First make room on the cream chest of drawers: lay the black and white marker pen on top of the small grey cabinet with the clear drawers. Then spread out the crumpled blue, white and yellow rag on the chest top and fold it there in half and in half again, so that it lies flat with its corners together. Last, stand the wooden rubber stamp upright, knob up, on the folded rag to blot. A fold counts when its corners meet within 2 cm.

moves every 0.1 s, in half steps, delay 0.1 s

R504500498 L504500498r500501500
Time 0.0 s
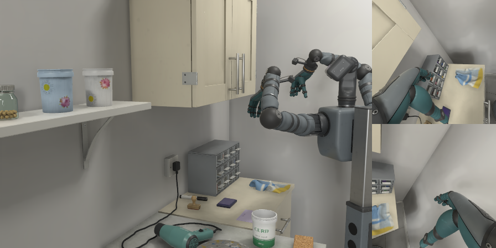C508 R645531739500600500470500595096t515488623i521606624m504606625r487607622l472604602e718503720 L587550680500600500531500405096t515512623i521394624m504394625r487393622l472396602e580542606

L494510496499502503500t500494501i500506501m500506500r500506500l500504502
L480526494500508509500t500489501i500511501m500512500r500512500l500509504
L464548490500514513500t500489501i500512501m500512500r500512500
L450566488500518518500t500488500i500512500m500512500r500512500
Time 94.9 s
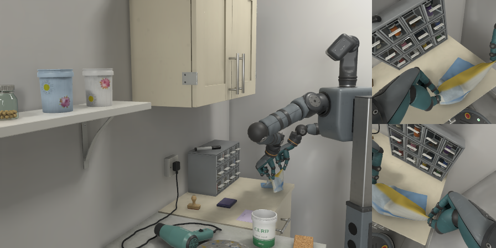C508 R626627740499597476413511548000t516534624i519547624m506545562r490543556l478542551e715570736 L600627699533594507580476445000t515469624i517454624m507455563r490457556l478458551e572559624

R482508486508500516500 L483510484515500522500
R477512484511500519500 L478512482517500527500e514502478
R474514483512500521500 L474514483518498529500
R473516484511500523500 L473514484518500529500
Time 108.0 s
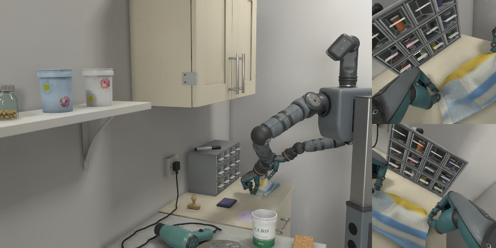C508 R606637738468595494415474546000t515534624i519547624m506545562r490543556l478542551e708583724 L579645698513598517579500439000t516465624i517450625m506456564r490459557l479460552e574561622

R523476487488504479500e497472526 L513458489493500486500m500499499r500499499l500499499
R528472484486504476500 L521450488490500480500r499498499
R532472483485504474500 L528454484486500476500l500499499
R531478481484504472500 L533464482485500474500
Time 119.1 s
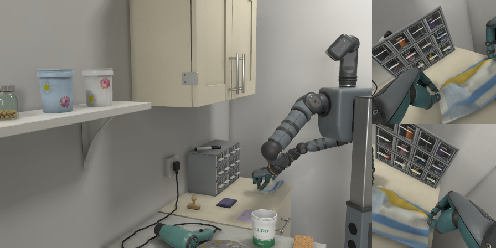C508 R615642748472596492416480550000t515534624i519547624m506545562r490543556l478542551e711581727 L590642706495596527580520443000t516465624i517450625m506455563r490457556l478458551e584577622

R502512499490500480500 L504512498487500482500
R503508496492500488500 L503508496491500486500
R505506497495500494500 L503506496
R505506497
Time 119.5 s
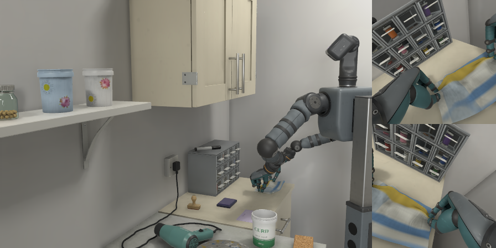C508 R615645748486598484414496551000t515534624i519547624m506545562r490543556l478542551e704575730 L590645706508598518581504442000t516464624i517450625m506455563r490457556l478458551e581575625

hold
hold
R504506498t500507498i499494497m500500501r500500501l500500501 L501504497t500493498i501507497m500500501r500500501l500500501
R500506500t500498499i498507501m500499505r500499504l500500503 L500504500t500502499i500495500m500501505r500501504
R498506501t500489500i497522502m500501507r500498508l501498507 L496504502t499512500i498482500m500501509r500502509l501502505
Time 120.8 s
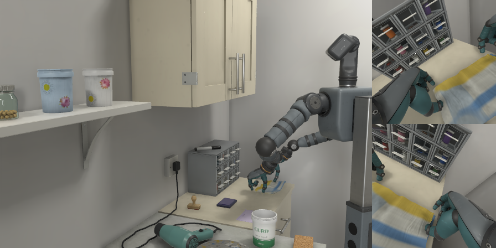C508 R612645750487598483414498551027t516517624i515575625m506543574r490541565l478540558e700574730 L588645708509598518581503442028t516483624i515424625m506456574r490459565l478461559e580574626

R500506500l500499501 L497504499t498502501r500500501
R500502500t499501500 L498500501t498500501
R500494500t499502500 L498492501t498498501
R500474500t498504500 L497474499t499496501
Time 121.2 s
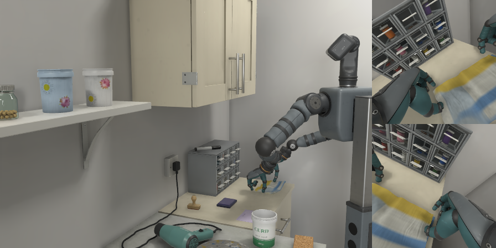C508 R611645750487598482414498551029t515514625i515574625m506544574r490540566l478539559e698574730 L587645708510598517581502442030t515486624i515426626m506456575r490460566l478461559e580574627

R502452499t499504500 L499454498t500496500e478470504
R502446499t500504500 L502448499t501496500
R504456498t501503500 L504456498
R504476498 L504474498
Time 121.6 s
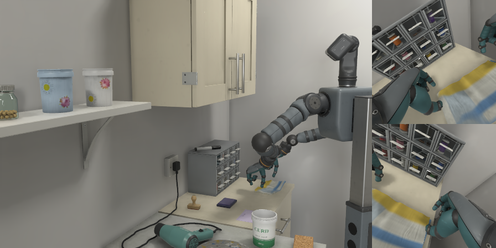C508 R611637750487598483414497551025t514519625i515574625m506544574r490540566l478539559e701571733 L586637709509598517581503442026t514482625i515426626m506456575r490460566l478461559e576569627

hold
R501498497
hold
hold
hold
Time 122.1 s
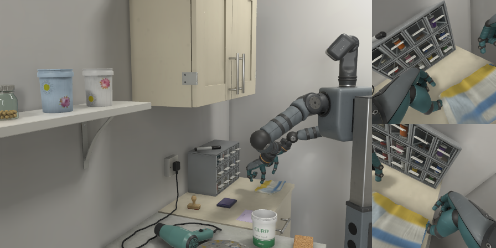C508 R611634750487598483414497551023t515520625i515574625m506544574r490540566l478539559e702570733 L587633708509598517581503442024t515480625i515426626m506456575r490460566l478461559e575567627

R504494498500502500500t500502500i500499500 L505498502498508501500t500505500i500495500
R506488499500504500500t501507499i501494499m500500499r500500499l501500499 L510498506499516503500t500510500i500489500
R511482499500506500500t500502500i500499500m499500500r500500501l501500500 L513496509500526504500
R513478498498506501500t501507498i501494499m500500499r500500499l500500499 L519496511500532504500
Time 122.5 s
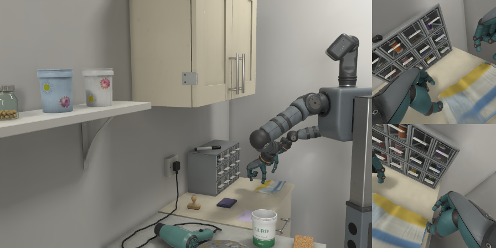C508 R611632750487598483415498553018t515524624i516571625m506544574r490540565l479539559e703570734 L588633710509598516576503435034t514486625i515419626m506456575r490460566l478461559e574566628

R510476497498506501500t500498500i499501500m500500501r500500501l500500501 L521496512500534504500
R510478497497508499500 L520496515498536505500
R510478497497508499500i499502501e509488509 L520496515498536505500
R510476497498508501500 L519496513500536504500
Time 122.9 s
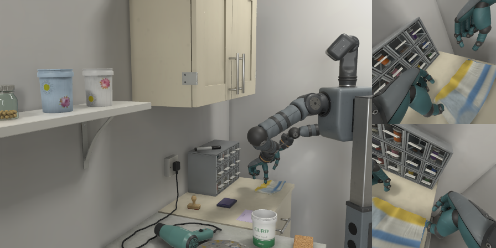C508 R613627750486597482418499557018t515524624i515571625m506543574r490540566l479539560e706569735 L592633713509599512556505418039t514490625i515416626m506456575r490460566l478461559e572563629

R513478498498506501500 L519496513500536504500
R513478498498506501500 L519494513500536504500
R510476497498508501500 L521496512500534504500
R510476497498508501500 L519496513500534504500
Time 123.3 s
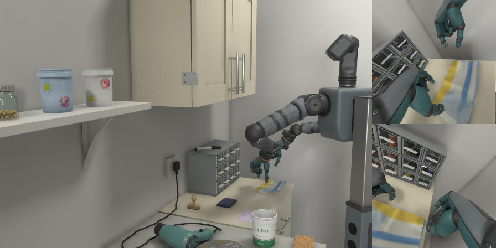C508 R615623750484597482421499562020t515523624i515571626m506543575r490540566l479539560e709567737 L596632715509599510532506405039t514490625i515416626m506456575r490460566l478461559e570561632

R512478497497508499500 L520496515498536505500
R512478497497508499500 L522496514498536505500
R518476496498508501500 L522498514500536504500
R527476491500512500500 L521500512500536504500
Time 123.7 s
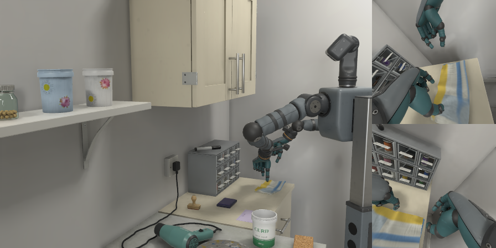C508 R617618750483597481425500567020t515523624i515571626m506543575r490540566l479539560e711566738 L600631719507600506505506400039t514490625i515416626m506456575r490460566l478461559e569560635

R539474484501516497500 L521506512498536505500
R550474476501520497500 L522510514498536505500
R562474472503524496500 L522512514500536504500
R571474468504526494500e540496501 L521514512501536506500
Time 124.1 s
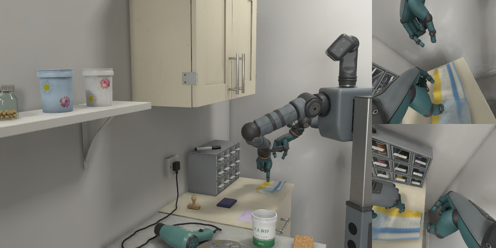C508 R626612746482597484435500576020t515523624i515571626m506543575r490540566l479539560e718566738 L604633722505600503478504403039t514490625i515416626m506456575r490460566l478461559e568561641

R570474466504524494500 L521516512501534506500
R567476468504524494500 L519514513500532504500
R552482475502520495500 L515512508500526504500
R536490483502512495500 L510508506499518503500
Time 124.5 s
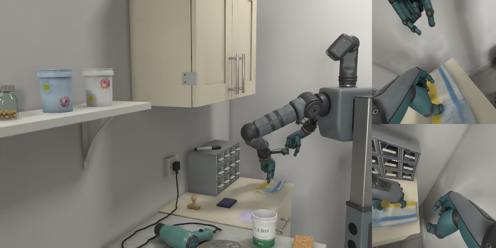C508 R640606740483598491451500587020t515523624i515571626m506543575r490540566l479539560e726566737 L608637725502600503455503411039t514490625i515416626m506456575r490460566l478461559e568563647

R520496490501506497500
R509498496 L504500498501502502500
hold
L504498498500500500500
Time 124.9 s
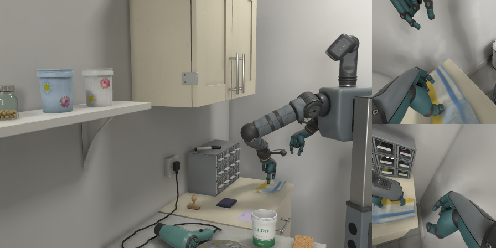C508 R643606738484598492454500589020t515523624i515571626m506543575r490540566l479539560e728566737 L609638725501600502449503414039t514490625i515416626m506456575r490460566l478461559e568563650

L502498499
hold
L502502499t500497500i500502500
L504518498t500494500i500504500
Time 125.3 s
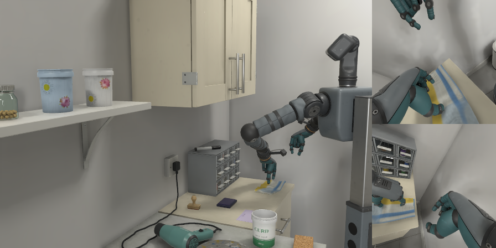C508 R643606738484598492454500589020t515523624i515571626m506543575r490540566l479539560e728566737 L609637725502600502449503414039t514490625i515416626m506456575r490460566l478461559e568563650

L504534498i500504500
L504536498i500505500
L502530499t501497500i500505500
L504518498t500497500i500505500
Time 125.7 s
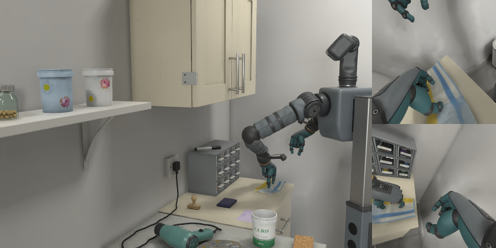C508 R643606738484598492454500589020t515523624i515571626m506543575r490540566l479539560e728566737 L609644725502600502449503414031t514484625i515421626m506456575r490460566l478461559e570566651

Lt500501500i500506500
Li500506500
Li500506500
Li500506500
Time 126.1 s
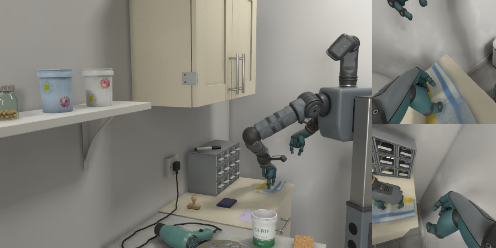C508 R643606738484598492454500589020t515523624i515571626m506543575r490540566l479539560e728566737 L609645725501600502449502414029t514485625i515427626m506456575r490460566l478461559e570567651

Li500506500
Li500506500
Li500506500
Li500507500
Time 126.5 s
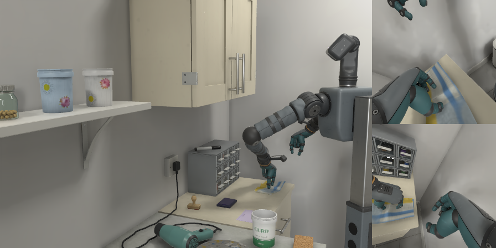C508 R643606738484598492454500589020t515523624i515571626m506543575r490540566l479539560e728566737 L609645726501600502449502414025t514485625i515434626m506456575r490460566l478461559e570567651

Li501507500
Li501507500
Li501507500
Li501507500
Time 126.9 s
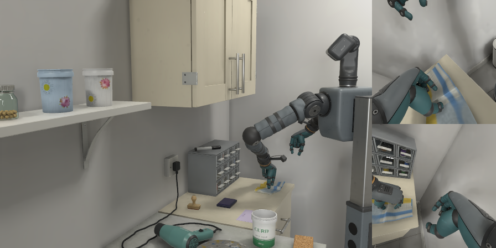C508 R643606738484598492454500589020t515523624i515571626m506543575r490540566l479539560e728566737 L609645726501600502449503414022t514486625i516442626m506456575r490460566l478461559e570567651

Li501507499
Li501508498
Lt500495500i500503499
Lt501491499i501505498m500500498r500500499l501500499
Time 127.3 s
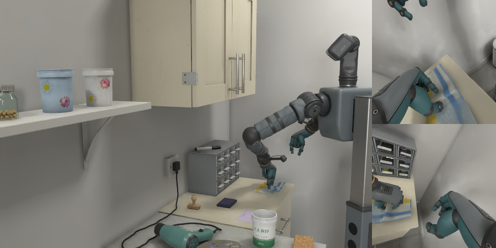C508 R643605738484598492454500589020t515523624i515571626m506543575r490540566l479539560e728566737 L609645726501600502449502414017t514485625i517450625m506456575r490460566l478461559e570567651

Lt501486498i501508497m500500497r500500497l501499497
hold
Lt501491499i501506498m500500497r500500497
L503504496t501494500m500500497r500500497l501500498
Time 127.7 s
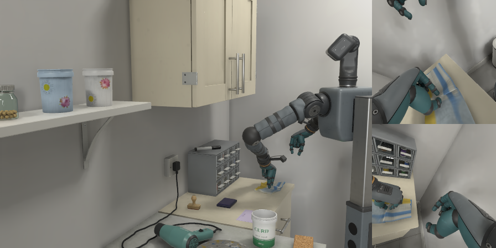C508 R643606738484598492454500589020t515523624i515571626m506543575r490540566l479539560e728566737 L609645725501600502449502414003t515475623i518457623m506456572r490460563l479460557e570567651

Lt501492500i501505498m500500497l500500498
Lt501492499i501505498m500500497r500500497l500500498
Lt501491499m500500497r500500497l500500498
Lm500500497l500499498
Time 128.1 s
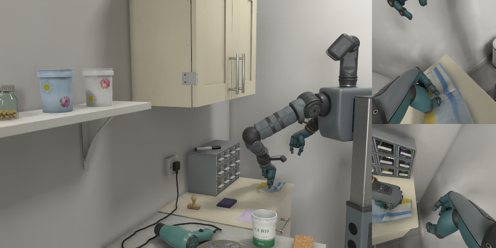C508 R643605738484598492454500589020t515523624i515571626m506543575r490540566l479539560e728566737 L609645725501600502449503414002t515473624i518457623m506456568r490460560l479460554e570567651

Lm500500497r500499497l500499498
Lt501491498m500500497l500499498
L503502496m500500497
L503486496m500499498r500499499l500499499
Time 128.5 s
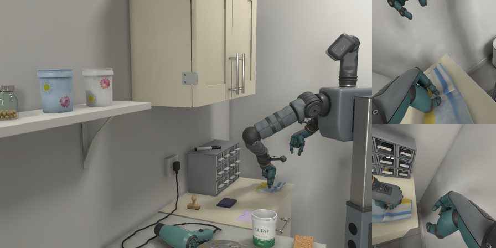C508 R643606738484598492454500589020t515523624i515571626m506543575r490540566l479539560e728566737 L609645725501600502449502414001t515473624i518457623m506456564r490459557l478459552e570567651

L502468495
L500458496r500499499
L502462495r500499499
L503476496
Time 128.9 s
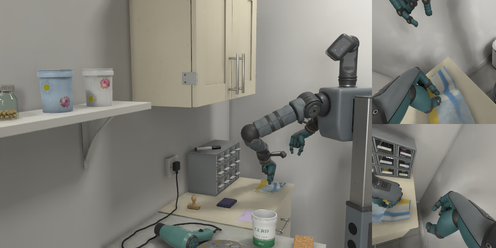C508 R643605738484598492454500589020t515523624i515571626m506543575r490540566l479539560e728566737 L608639725501600502449503414001t515472624i518457623m506455563r490458556l478458551e569564649

L502490499
hold
hold
hold
L498480492500496500500
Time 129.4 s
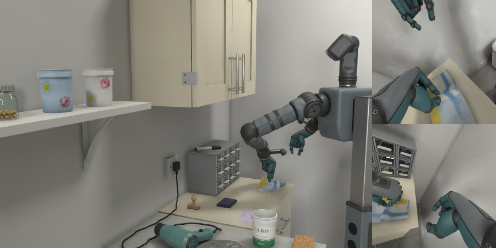C508 R643605738484598492454500589020t515523624i515571626m506543575r490540566l479539560e728566737 L608637725501600502449503414001t515472624i518457623m506455563r490458556l478458551e568563649

L493458486500490500500
L486444476499486503500
L480440467495486504500
L473440458493486503500
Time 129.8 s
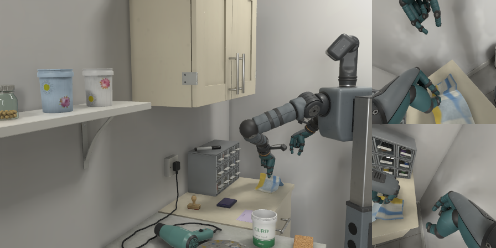C508 R643605738484598492454500589020t515523624i515571626m506543575r490540566l479539560e728566737 L606629722501600502455502411001t515472624i518457623m506455563r490458556l478458551e566557645

L471446454491488504500
L476458458492490506500
L483472470493492503500
L492486484496496502500
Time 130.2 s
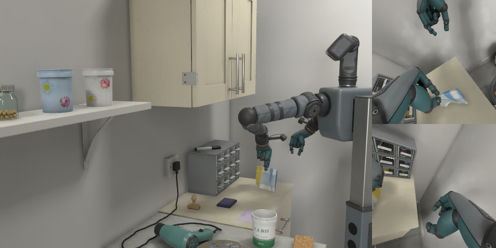C508 R643605738484598492454500589020t515523624i515571626m506543575r490540566l479539560e728566737 L599618713497600497464496407001t515472624i518457623m506455563r490458556l478458551e564544637

hold
L502500499
hold
hold
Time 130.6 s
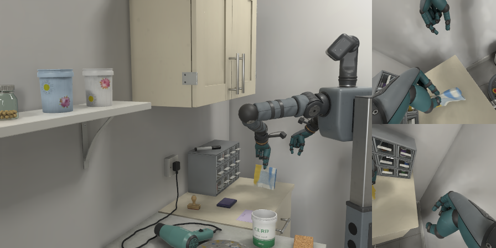C508 R643606738484598492454500589020t515523624i515571626m506543575r490540566l479539560e728566737 L598616711496600495465494406001t515472624i518457623m506455563r490458556l478458551e564541636

hold
hold
hold
hold
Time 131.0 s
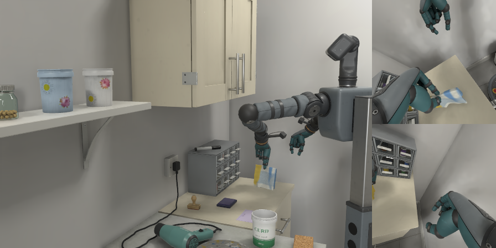C508 R643605738484598492454500589020t515523624i515571626m506543575r490540566l479539560e728566737 L598616711496600495465494406001t515472624i518457623m506455563r490458556l478458551e564541636

hold
hold
hold
hold
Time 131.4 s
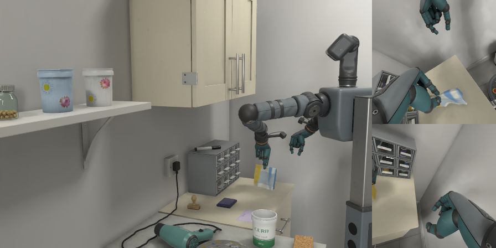C508 R643606738484598492454500589020t515523624i515571626m506543575r490540566l479539560e728566737 L598616711496600495465494406001t515472624i518457623m506455563r490458556l478458551e564541636

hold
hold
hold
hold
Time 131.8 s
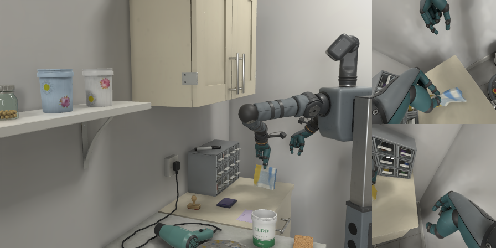C508 R643606738484598492454500589020t515523624i515571626m506543575r490540566l479539560e728566737 L598616711496600495465494406001t515472624i518457623m506455563r490458556l478458551e564541636

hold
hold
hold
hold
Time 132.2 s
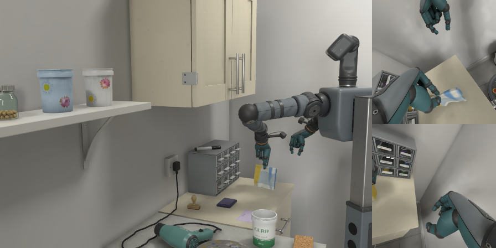C508 R643606738484598492454500589020t515523624i515571626m506543575r490540566l479539560e728566737 L598616711496600495465494406001t515472624i518457623m506455563r490458556l478458551e564541636

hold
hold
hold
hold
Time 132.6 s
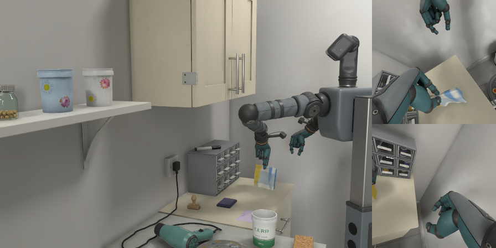C508 R643606738484598492454500589020t515523624i515571626m506543575r490540566l479539560e728566737 L598616711496600495465494406001t515472624i518457623m506455563r490458556l478458551e564541636

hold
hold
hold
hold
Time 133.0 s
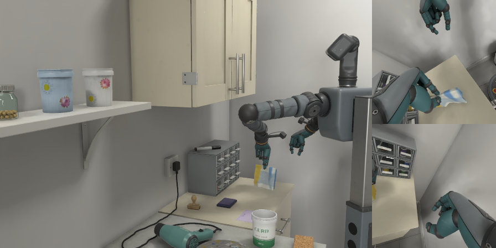C508 R643606738484598492454500589020t515523624i515571626m506543575r490540566l479539560e728566737 L598616711496600495465494406001t515472624i518457623m506455563r490458556l478458551e564541636

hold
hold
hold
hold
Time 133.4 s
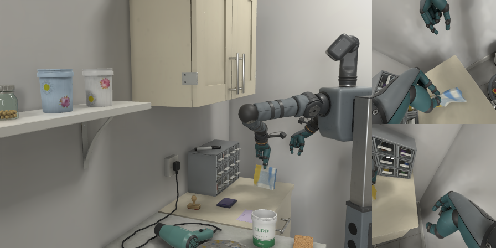C508 R643606738484598492454500589020t515523624i515571626m506543575r490540566l479539560e728566737 L598616711496600495465494406001t515472624i518457623m506455563r490458556l478458551e564541636

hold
L509508509492500502500
L515518522484500503500
L520526537478500506500
L527528547475500508500
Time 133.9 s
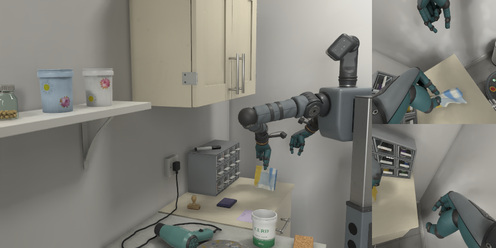C508 R643605738484598492454500589020t515523624i515571626m506543575r490540566l479539560e728566737 L599618713495599489465488407001t515472624i518457623m506455563r490458556l478458551e564547640

L532526553476500509500e521570599
L533526555478500509500e528556600
L532528553481500507500
L531534547483500506500
